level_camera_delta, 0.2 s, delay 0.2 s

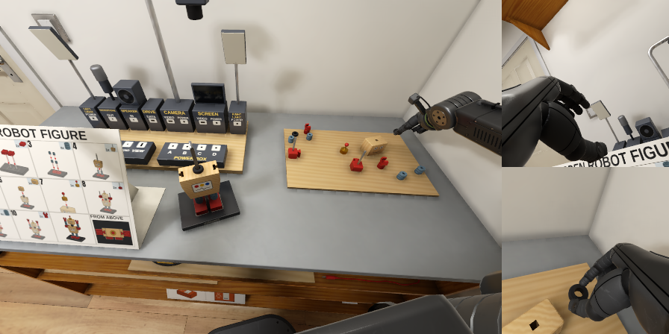R 497 416 541, -27 91 32, 76 -1 65, 12, tips 13 21 105, 13 54 106, 6 37 57, -8 34 51, -18 34 46. L -441 168 242, 1 59 80, 26 77 -58, 50, tips 13 -8 104, 17 -71 106, 3 -70 105, -11 -71 102, -23 -72 92. Base. Head -12 48. Camera 1352, 0 74 67, 100 0 0

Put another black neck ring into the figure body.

R394468461499475501488t501507499i501492498m500500500r499501499l500500501 L500500500t500500500i500500500m500499500r500500500l500500500 B500500500
